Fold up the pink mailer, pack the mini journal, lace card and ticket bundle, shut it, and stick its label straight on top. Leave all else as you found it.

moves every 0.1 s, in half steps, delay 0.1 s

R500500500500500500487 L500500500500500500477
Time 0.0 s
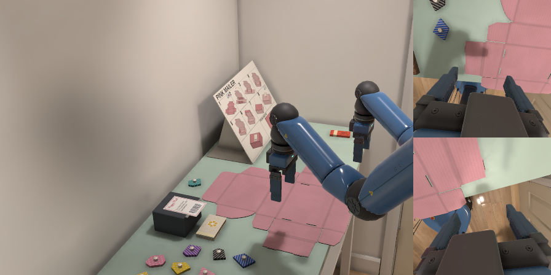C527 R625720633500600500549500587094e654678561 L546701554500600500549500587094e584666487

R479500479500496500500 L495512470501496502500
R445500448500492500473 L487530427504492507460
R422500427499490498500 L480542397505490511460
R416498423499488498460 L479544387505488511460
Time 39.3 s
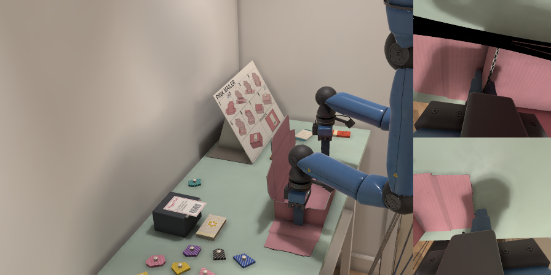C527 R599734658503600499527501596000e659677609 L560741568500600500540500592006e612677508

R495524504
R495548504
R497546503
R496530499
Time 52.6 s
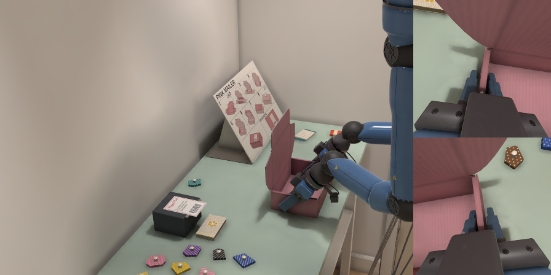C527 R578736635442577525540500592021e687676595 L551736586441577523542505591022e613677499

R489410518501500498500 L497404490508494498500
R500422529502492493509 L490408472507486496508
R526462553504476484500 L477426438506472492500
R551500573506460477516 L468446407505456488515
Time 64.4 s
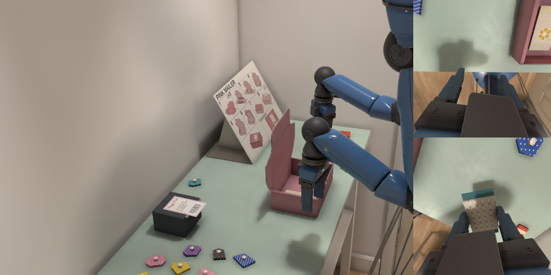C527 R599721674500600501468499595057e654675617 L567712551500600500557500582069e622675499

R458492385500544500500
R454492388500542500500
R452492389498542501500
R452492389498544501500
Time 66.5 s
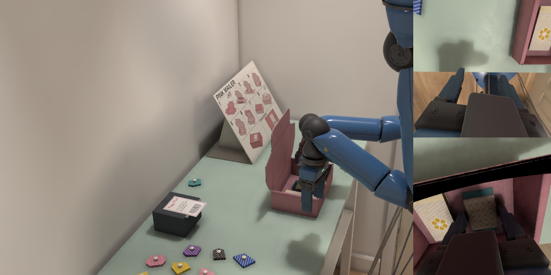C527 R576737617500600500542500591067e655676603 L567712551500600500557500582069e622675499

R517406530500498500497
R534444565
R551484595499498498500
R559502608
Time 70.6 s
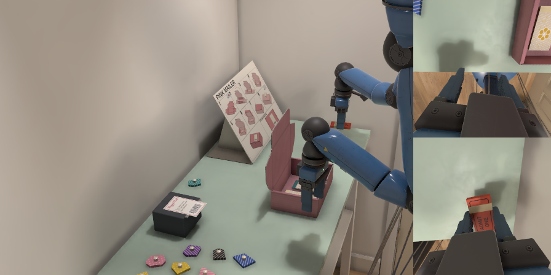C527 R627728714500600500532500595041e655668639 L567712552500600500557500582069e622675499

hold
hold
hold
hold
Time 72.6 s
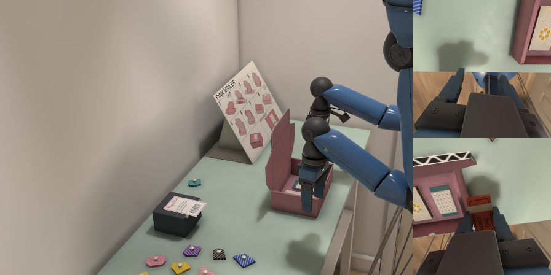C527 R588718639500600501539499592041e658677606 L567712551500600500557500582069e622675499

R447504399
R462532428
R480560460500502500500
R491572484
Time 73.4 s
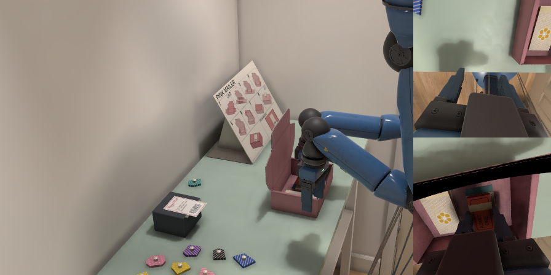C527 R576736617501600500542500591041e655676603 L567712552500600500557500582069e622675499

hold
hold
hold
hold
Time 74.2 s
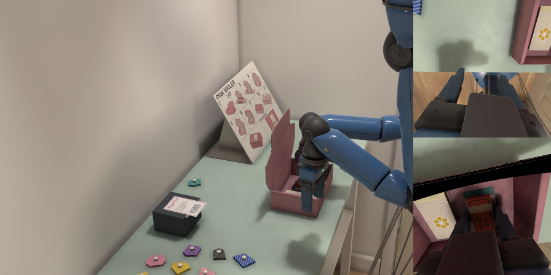C527 R576739617500600500542500591051e655676603 L567712551500600500557500582069e622675499

R508394519501494502500 L387448498531542520500
R514406542498486507497 L387448498533544519481
R526430572497478511500 L387446498533544519500
R535452596496470514500 L391446497531542520494
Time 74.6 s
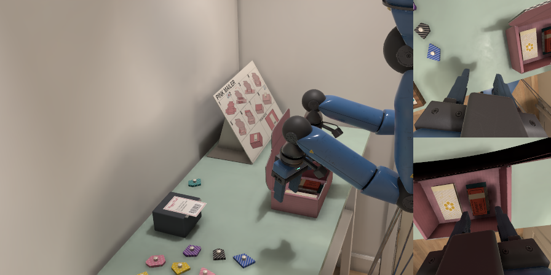C527 R578717621497600499537502593051e656677604 L544701551491596525580492559050e617677509

R538460606494466516500 L393446498531542520500
R536462606495466518500 L393446498531542520494
R520464609496464520500 L393446498531544520500
R499466609496460522497 L401448498530540518500
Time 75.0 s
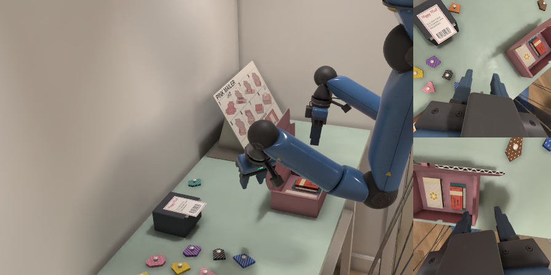C527 R585708643485599492513510599048e658677608 L520689551490586551596494528038e595677514

R460474597496460522500 L441468497518524511500
R423482579496460522500 L481490499
R401482554496460522500
R390476531496462522497
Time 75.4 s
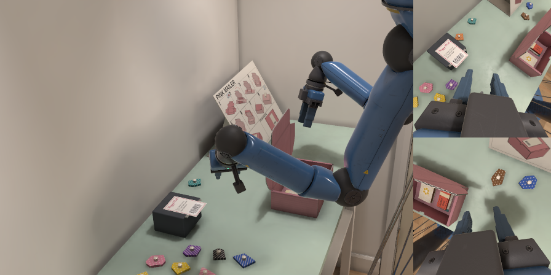C527 R577702664472594481480513597045e648672622 L505682550495577564600500508038e580673513

R391462497494462523500
R399444468494462523500
R412432443496464522500 L501500498502500499500
R424426429496466520497
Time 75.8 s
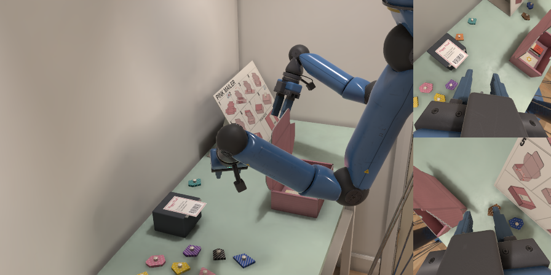C527 R554694666464588468450511586042e633663633 L506682551494577564600500508038e580674513

R432424424495466518500
R435422423495466518500
R436424425495466518500 L500500500
R442430430495470518500
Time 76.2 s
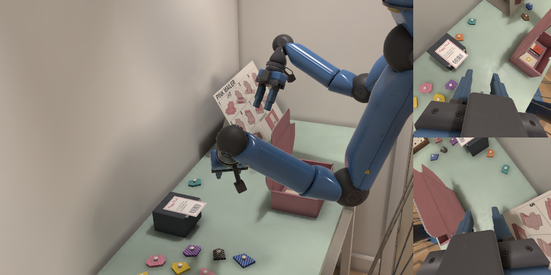C527 R540679651463582456430506571039e622657633 L506682550495576564600500508038e580674513

R464456456495482512500
R490486486
hold
hold
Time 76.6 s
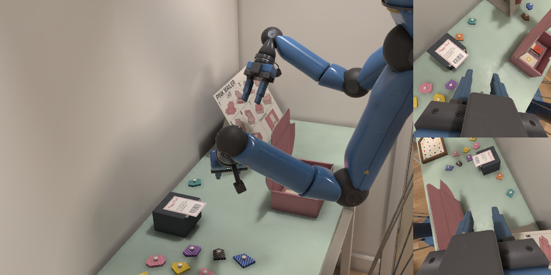C527 R529667639463577447418500557039e615652633 L506682550495576564600500508038e580674513

hold
hold
hold
hold
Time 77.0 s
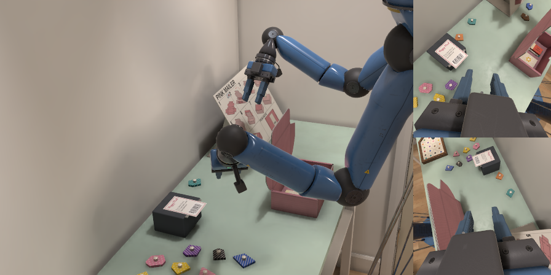C527 R530667640463576447418500558039e616653633 L506682550495576564600500508038e580674513

hold
hold
B497498497
B488492489
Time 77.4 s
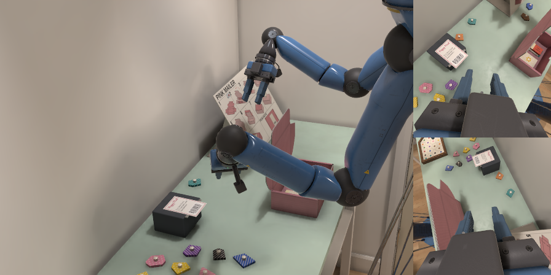C527 R530668640463576447418500558039e616653633 L506682550495576564600500508038e580674513

B476484479
B466478470
B460475465
B460475465
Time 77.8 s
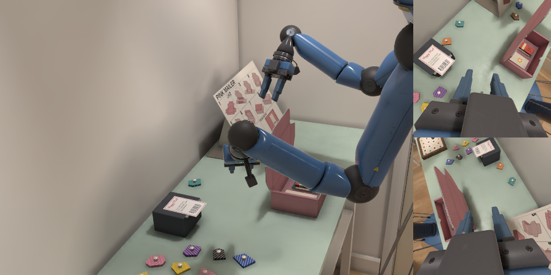C527 R549668648460577450423501563039e632653635 L519683561500576565600499501038e590674517

B465477469
B474483476
B487492487
R485506500
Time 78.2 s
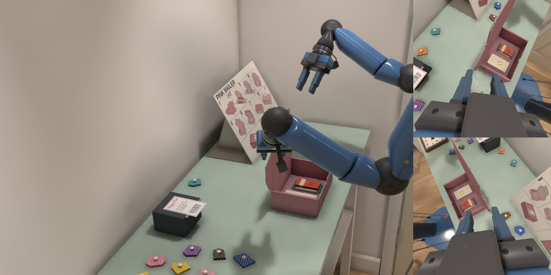C527 R579667655454576454429500570039e659653635 L541681571504577564600501492038e606674522

hold
hold
hold
hold
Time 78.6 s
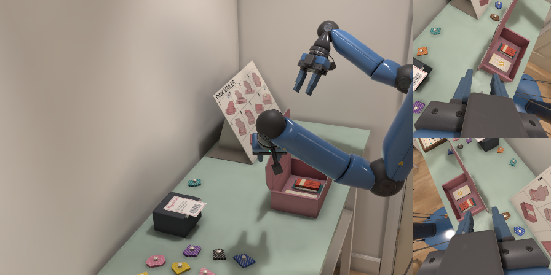C527 R575668656455577454429501570039e660653635 L537683571505576564600499492038e606674522

hold
hold
hold
hold
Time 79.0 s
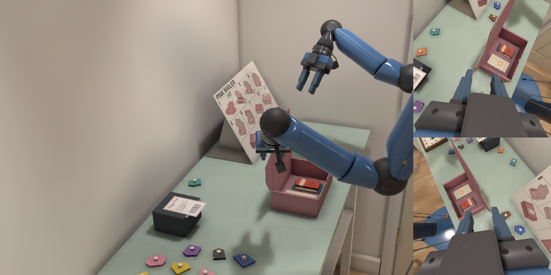C527 R578667656455576454429500570039e660653635 L540682571505576564600500492038e606674522

hold
R498550499 L499536496500498500500
R494600495500498500500 L501570496
R494620493500496500500 L501574504500498500500
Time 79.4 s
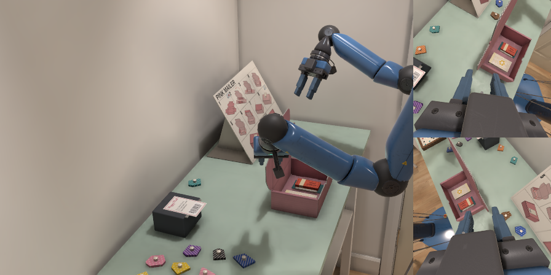C527 R576675655455576454428501570039e661653634 L538688571505576564600500493038e608674522

R489616491 L498562515
R480596483 L499552525
R474574474502500499500 L501542531
R472560469 L503540530
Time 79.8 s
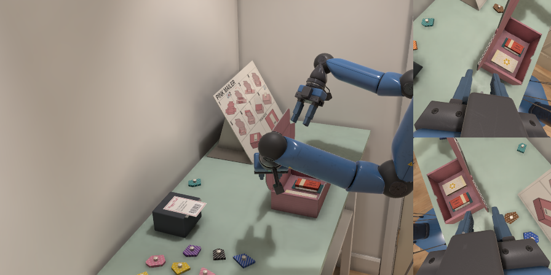C527 R573696653456576453427501569039e662656631 L538700574504576564600500494038e612675522

R472550469 L504536528
R482530482 L503520518
R494508493
L500500500
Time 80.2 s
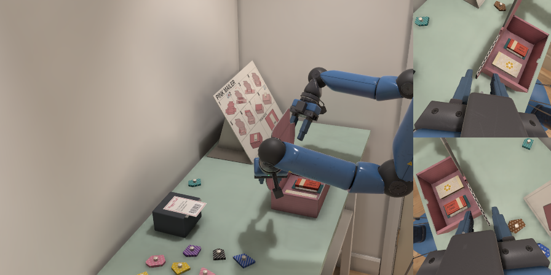C527 R568708647456577453427500569039e659655629 L539708580504577564600500494038e613675523

hold
hold
hold
R520498496500518500476 L518498505500484500476
R537498491500536500470 L534496509500468500470
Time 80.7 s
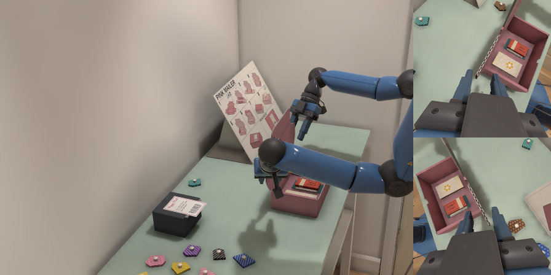C527 R568707647456577453427500569039e659655629 L539708580504577564600500494038e613675523

R537498483500548500500 L538494508500456500500
R521496479501556502467 L531496507500446500468
R512500478501560502500 L525500507501442502500
R505500474498558501490 L520500511502442501491
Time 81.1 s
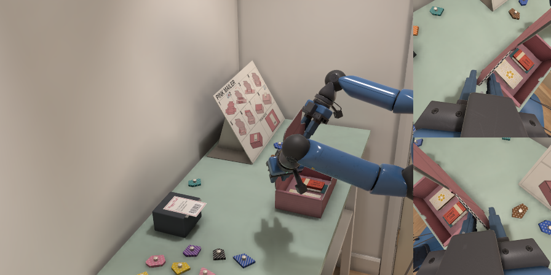C527 R574707645443577472455500589021e674668617 L546707581483577562596500526017e629678519

R503500480501558502495 L515502510502442501495
R501502481501560504500 L515502510501442502500
R502502479500560506500 L516502512501440504500
R503502476500558508489 L519502513506442507500
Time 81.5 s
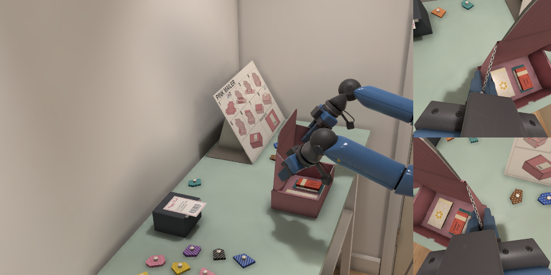C527 R575708640435576500499499600011e685674606 L550708584458576549576500565007e641677513

R504506480504556513500 L519506509510446514500
R506510479506548521500 L519510507512452519500
R514518485510528535500 L518516499518470532500
R522522489517508543500 L520522490521490542500
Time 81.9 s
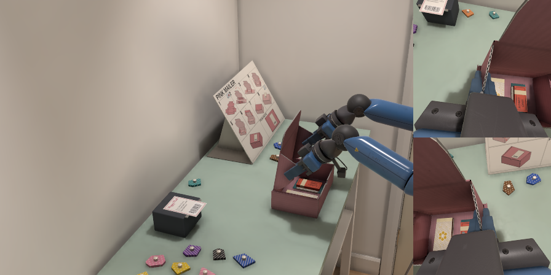C527 R576709635433568529539500592006e693676599 L554709586434568532543500590006e643676506

R523522493518500539500 L519522488518500539500
R518518497515500531500 L514518490513500530500
R513518500514502525500 L508516491510500526500
R508518500513500523500 L504518493509500524500
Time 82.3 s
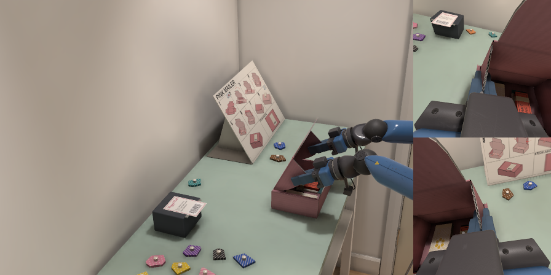C527 R580712633419545537542501591006e706678595 L558713585418545537541499591006e646674495

R507514502510500518500 L503514495508500519500
R506510500506500513500 L503508495504500513500
R507508502505500511500 L503506495503500512500
R507506502507500510500 L503506495503498512500
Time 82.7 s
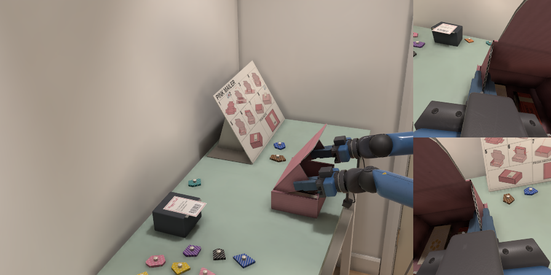C527 R581716632412528539541500591006e709678595 L560716584413527541543500590006e646673493

R504508501507500510500 L501506498503498512500
R505510503505502511500 L499506498503500512500
R505510503505502511500 L501506496503500512500
R504508501504500507514 L501506496503500510500
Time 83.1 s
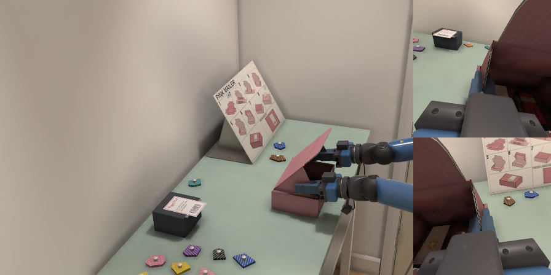C527 R582718632410518539540499592006e708678595 L560718584411518543544501590006e645674494

R502504501503500503500 L499502498
hold
hold
R501498502
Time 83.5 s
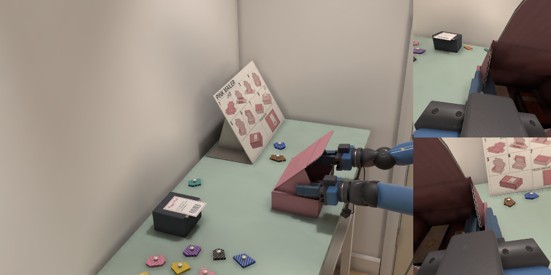C527 R583719631409515539539498592020e708678595 L561719583411514543544502590006e645674494

hold
R517494493
R552488478500498500500
R563488475503498495509
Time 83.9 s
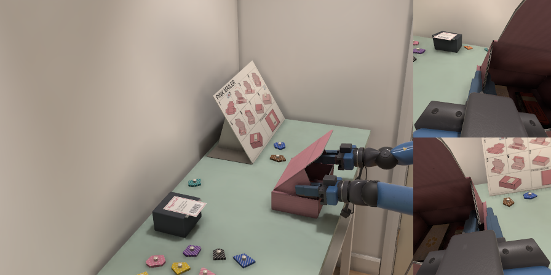C527 R586718630409514539539498592020e709678595 L560719583411514543544502590006e645674494

R542486487505498490500
R518486499507496489500
R509490503507496488500
R509490503509496487500
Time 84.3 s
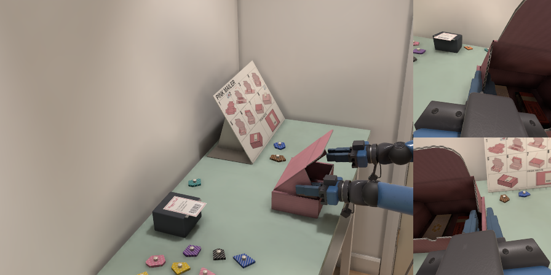C527 R594716628409520538537491593023e721677593 L561718583411514543543502590006e645674494

R511488503509494487500
R511488503509494487500
R511486503509496487508
R511486503509496483500
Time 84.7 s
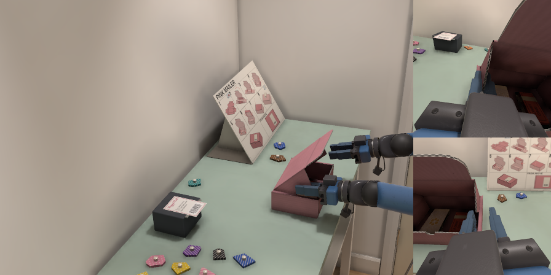C527 R597713629410526536532482593035e724676592 L561719583411514543544502590006e645674494

R512486505509494481500
R510486505509492483500
R510486505511492482500
R512486505513492480509
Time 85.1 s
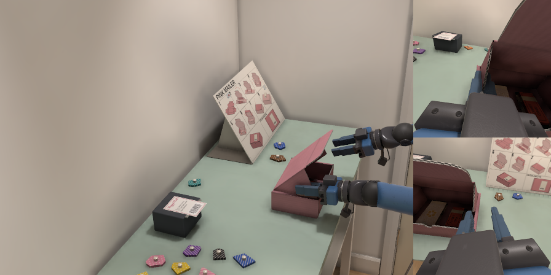C527 R599710630413536534524472593037e726676590 L560719583411514543544502590006e645674494

R517476509518490470500
R523466514523484458508
R516460512524478453500
R502456512524476453509
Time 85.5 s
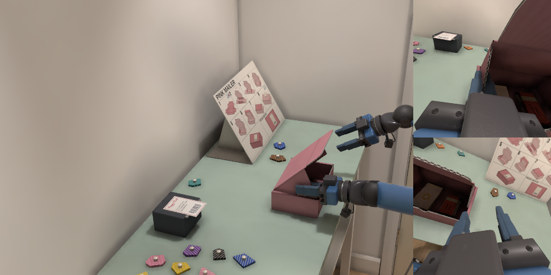C527 R603704632421553532505455589054e726676590 L561719583411514543544502590006e645674494

R483452511520472454500
R465450510516466456508
R457448509515464458500
R454450507515464458508
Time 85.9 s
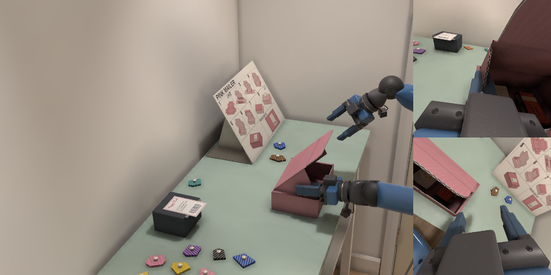C527 R600694634434571525473446580071e710678594 L561719583411514543543502590006e645674494

R454450507514464456500
R454450501512466457505
R449458476511466461500
R444472446509468466500
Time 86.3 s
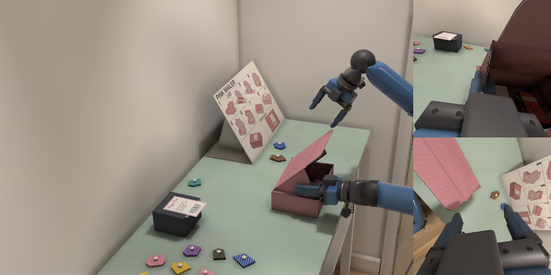C527 R589683635454587518436454561084e682673604 L561719583411514543543502590006e645674494

R442488417505474474500
R448504403503480482500
R464522413500484487500
R480536433498490488500
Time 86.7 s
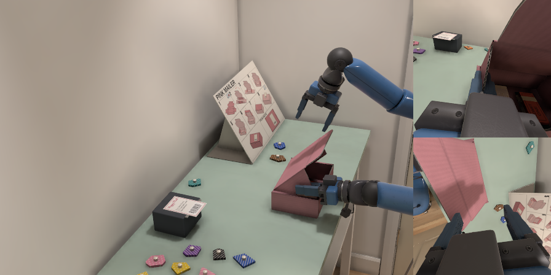C527 R576681616471595514415468542084e663665601 L560719583411514543543502590006e645674494

R499550461497494488500
R514558483495498489495
R519564492492500486500
R515568495490500480484
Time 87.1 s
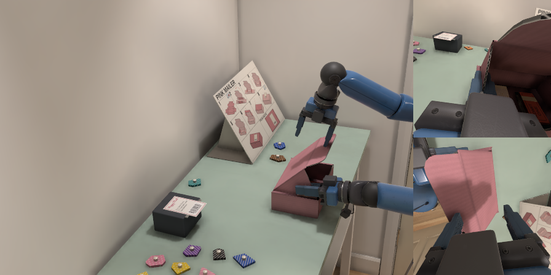C527 R576691608480597510411478540084e662665598 L561719583411513543543502590006e645674495

R502566501489500478500
R489556505491502484466
R483542511501502504500
R481530512512500526475
